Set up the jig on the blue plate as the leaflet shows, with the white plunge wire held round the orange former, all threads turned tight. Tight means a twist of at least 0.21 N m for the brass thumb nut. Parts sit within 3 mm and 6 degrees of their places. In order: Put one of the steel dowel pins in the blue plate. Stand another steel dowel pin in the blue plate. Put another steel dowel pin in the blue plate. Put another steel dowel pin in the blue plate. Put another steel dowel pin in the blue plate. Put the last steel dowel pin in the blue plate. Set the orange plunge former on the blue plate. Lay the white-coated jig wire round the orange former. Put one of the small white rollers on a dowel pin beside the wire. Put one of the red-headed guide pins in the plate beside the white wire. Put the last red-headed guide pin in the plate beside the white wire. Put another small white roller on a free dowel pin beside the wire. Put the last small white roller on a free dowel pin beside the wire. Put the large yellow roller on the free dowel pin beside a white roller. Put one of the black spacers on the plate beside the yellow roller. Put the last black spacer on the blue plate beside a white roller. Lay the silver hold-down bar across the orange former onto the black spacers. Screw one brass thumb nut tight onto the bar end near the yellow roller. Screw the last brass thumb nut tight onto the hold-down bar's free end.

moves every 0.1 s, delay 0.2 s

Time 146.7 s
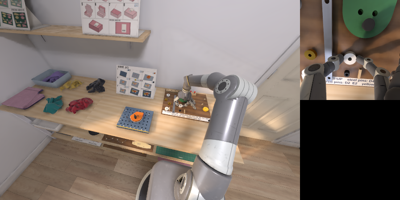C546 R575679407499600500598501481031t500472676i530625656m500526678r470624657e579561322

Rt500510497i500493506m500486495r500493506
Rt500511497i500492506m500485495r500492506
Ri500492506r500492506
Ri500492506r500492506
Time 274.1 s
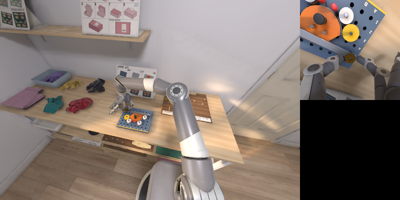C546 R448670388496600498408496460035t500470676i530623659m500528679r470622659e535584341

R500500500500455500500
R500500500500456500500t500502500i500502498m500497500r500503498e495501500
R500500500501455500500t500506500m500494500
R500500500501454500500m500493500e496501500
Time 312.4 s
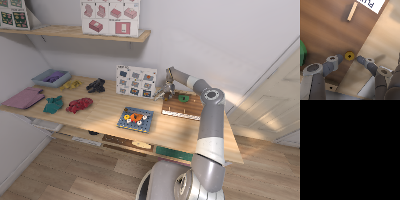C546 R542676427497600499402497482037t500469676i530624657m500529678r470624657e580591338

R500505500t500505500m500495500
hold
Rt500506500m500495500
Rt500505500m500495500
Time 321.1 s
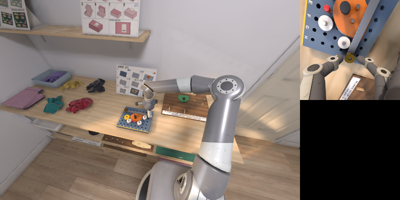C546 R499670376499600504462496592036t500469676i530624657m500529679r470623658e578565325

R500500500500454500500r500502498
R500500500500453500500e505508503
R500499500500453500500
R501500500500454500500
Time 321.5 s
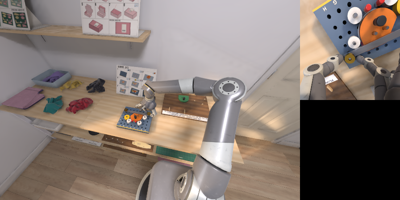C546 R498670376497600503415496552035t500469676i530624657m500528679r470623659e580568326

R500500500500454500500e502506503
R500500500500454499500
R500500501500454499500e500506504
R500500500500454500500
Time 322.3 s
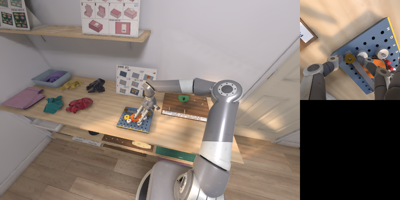C546 R499670376497600498437496423035t500469676i530624657m500528679r470623659e581572329

R500500500500455500500t500506500m500493500e496502503
R499500500500470500500t500501500m500497499
R500500500500489500500t500502499i500496504m500495498r500500499
Ri500494505r500498502
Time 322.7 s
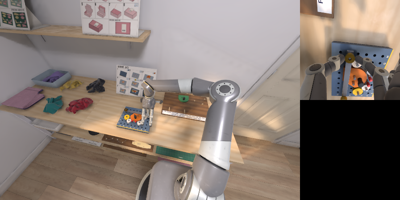C546 R499670376499600496503496400025t500474676i530625657m500523679r470622659e580573329

Rt500505498i500493506m500494498r500497502
R500500500500501500500t500505499i500494505r500499501
R500499500500516500500i500494505
R500499500500535500500t500504499r500501499e503500499
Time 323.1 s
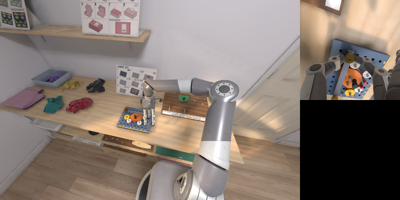C546 R499670376499600496504496400024t500475676i530618663m500522678r470616665e580573330

R500500500500545500500i500498501
R500500499500547500500e491479491
R500499499500547499500r500498501e477461483
R500499499500550499500i500497502r500497502e467455479
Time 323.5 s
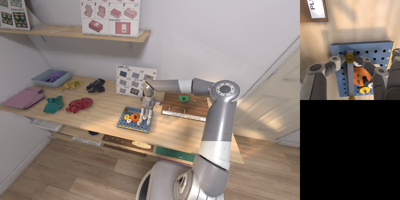C546 R498670376497600497452496412024t500475676i530613666m500522678r470616664e579569327

R500500499500552500500r500496503e461456476
R500500499500553501500r500496503e456459474
R500499499500554501500e454466475
R501499500500553500500
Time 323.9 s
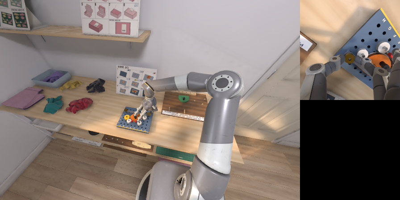C546 R498670376497600499404497471024t500475676i530611667m500522678r470613666e562550318

R500499500500551500500
R500499500500551500500
R500499499500551500500
R500499499500551500500
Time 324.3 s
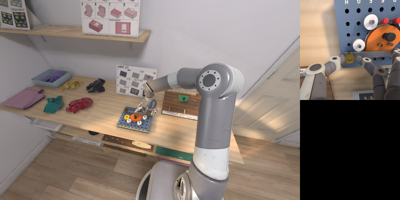C546 R498670377497600502413496549024t500475676i530611668m500522678r470611668e550543312

R500499500500551500500
R500499500500551500500
R500499499500550500500
R500499499500551499500
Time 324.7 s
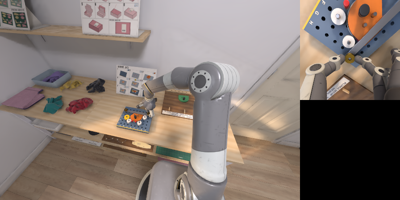C546 R499670377499600503474497596024t500475676i530611668m500522678r470611668e542541309

R500499500500553499500
R500499500501554500500
R500499500501553500500
R500499500500553500500
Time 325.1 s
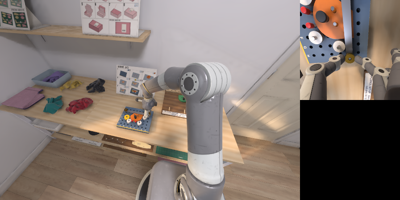C546 R499670376502600503551497586024t500475676i530611668m500522678r470611668e535540306

R500500500500554500500t500503499m500495499
R500500500500553500500t500501500m500498500
R500499500500550500500t500499500m500501500
R500499500500516500500t500498500m500502500
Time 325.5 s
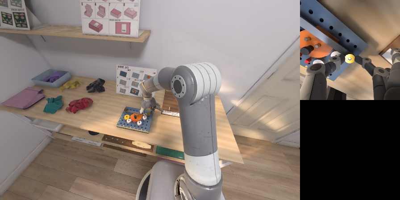C546 R499670376503600500598497520024t500475676i530611668m500522679r470611668e528540305

R500500500500473500500t500497500m500503500
R501500500500451500500t500496500m500504500
R500500499500446500500i500504497r500504497e516499503
R500500499500446500500i500509494m500503499r500509494
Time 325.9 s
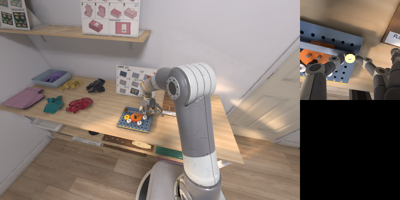C546 R499670377503600500598497519029t500472676i530611668m500525679r470611668e529540305

R501500500500446500500i500510492m500501499r500510492
R500500500500447500500i500509493r500509493
R500500500500449500500i500506495r500506495
R500500500500450500500
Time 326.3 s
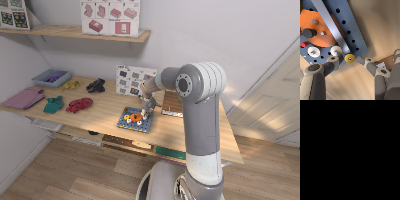C546 R499670377502600503543496590035t500470676i530621660m500528678r470621660e536540307

R501500500500449500500i500501499r500501499
R501500500500449500500r500502498e520504506
R500500500500450500500
R500500500499450500500i500502498
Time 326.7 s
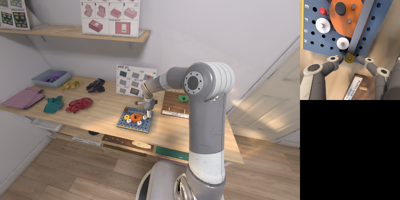C546 R499670377500600504475496597035t500470676i530624658m500528678r470623659e543541309

R500500500499449500500
R501500500500449500500
R501500500500449500500
R500500500500449500500
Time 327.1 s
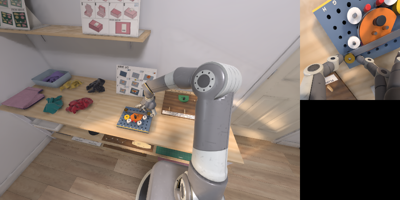C546 R499669377497600502414496551035t500470676i530623659m500528678r470623659e551543312

R500500501500450500500
R500500500500450500500
R500500500500449500500
R500500500500449500500e514512511
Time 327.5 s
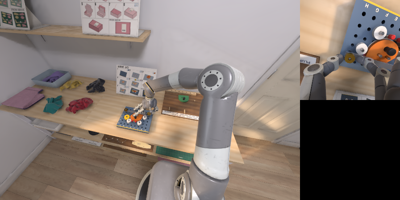C546 R499669377496600500403496476035t500470676i530623659m500528678r470623659e557547315

R500500500500449500500
R500500500500449500500t500505500i500502498m500496500r500502498
R500500500500450499500t500506500m500495500e509512509
R500500500500455499500t500506500m500495500e516518512
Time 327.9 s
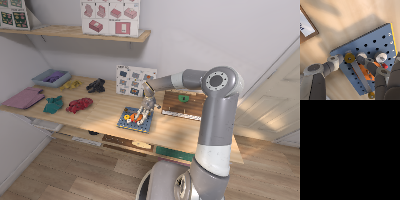C546 R499670376497600497450496414035t500470676i530623659m500528678r470623659e563552319

R500501500500489500500t500501500m500495500e501503502
R500501500500529500500t500503499i500502498m500498499r500502498e479482489
R499499499500548500500i500499500m500496499r500499500
R500499500500551500500t500504499i500498502r500498502
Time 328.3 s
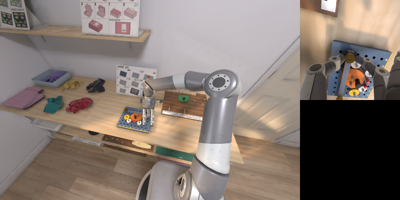C546 R499670377499600497474496404026t500474676i530622660m500523678r470622660e562552320

R502499500500551500500i500498502m500497499r500498502
R500499499500551500500t500505499m500496499
R500500499500551500500i500499500r500499500
R500500499500551500500m500496499
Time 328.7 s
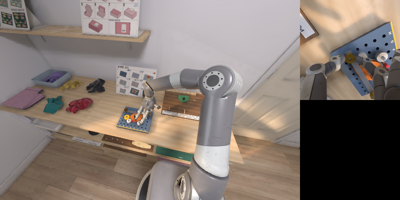C546 R499670377497600498418497443025t500475676i530618663m500523678r470618663e556547316

R500500499500551500500i500498501r500498501
R500500500500551500500i500494504r500494504
R500500500500551500500
R500500499501551500500
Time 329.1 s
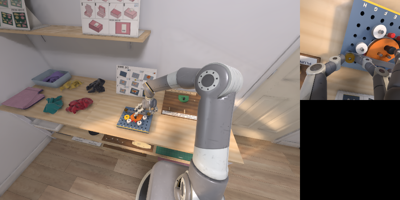C546 R499670377497600501402497518024t500475676i530616664m500523678r470616664e550543312

R500500500501551500500
R500499500500550500500
R499500500500550500500
R499500500500551500500
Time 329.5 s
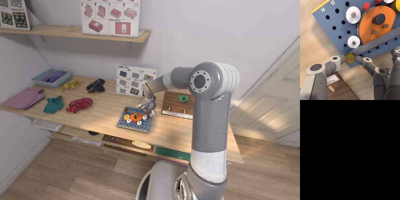C546 R499670377498600503443496582024t500475676i530611668m500523678r470611668e542540308

R500500500500551500500
R500500500500552500500
R500499500501553500500
R500500500501553500500
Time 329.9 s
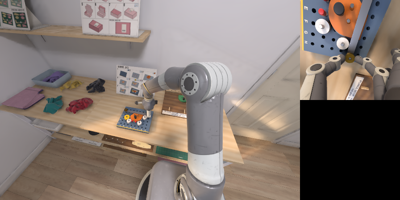C546 R499670376501600503518497598024t500475676i530611668m500523678r470611668e535540306

R500500500500554500500
R500500501500554500500
R500500500500553500500t500502499m500497499
R500500500500553500500t500501500m500499500
